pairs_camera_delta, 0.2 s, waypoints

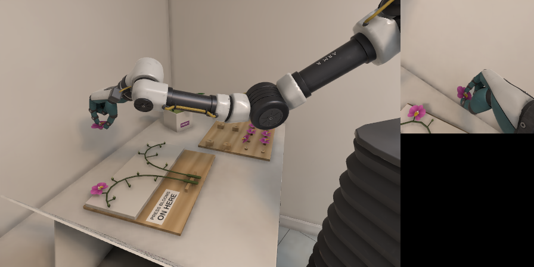R -291 -32 668, -32 77 55, -89 -44 9, 6, tips 15 33 124, 15 63 125, 6 44 68, -10 41 61, -22 40 55. Base. Camera 1333, 2 -89 -46

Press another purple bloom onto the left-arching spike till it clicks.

position x=+0 y=+4 z=+2 grip=-6 thumb thumb_x=+0 thumb_y=+3 thumb_z=-1 index index_x=+0 index_y=-3 index_z=-1 middle middle_x=+0 middle_y=+0 middle_z=+0 ring ring_x=+0 ring_y=+0 ring_z=+0 little little_x=+0 little_y=+0 little_z=+0 | base forward=+0 left=+0 turn_left=+0.0
